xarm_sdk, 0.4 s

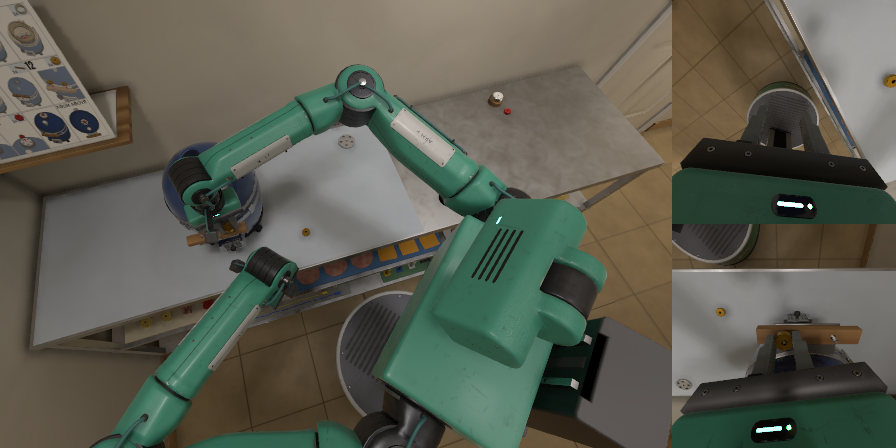R 615 63 223, 0 1 -100, 50 86 1, 23. L 427 109 119, 1 1 -100, 10 -99 -1, 46. Base. Camera 209 183 940, 23 -34 -91, -84 -54 -1
right.set_servo_cartesian([615.2, 62.9, 223.2, 179.6, -0.1, 149.7])
right.set_gripper_position(178)
left.set_servo_cartesian([426.5, 109.4, 119.5, -179.7, -0.3, 5.7])
left.set_gripper_position(356)
base.move(0.0, 0.0, 0.0)

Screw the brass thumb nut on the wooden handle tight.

right.set_servo_cartesian([616.1, 62.6, 223.2, 179.8, -0.6, 98.8])
right.set_gripper_position(0)
left.set_servo_cartesian([426.8, 109.3, 119.4, -179.6, -0.3, 5.8])
base.move(0.0, -0.1, 0.0)
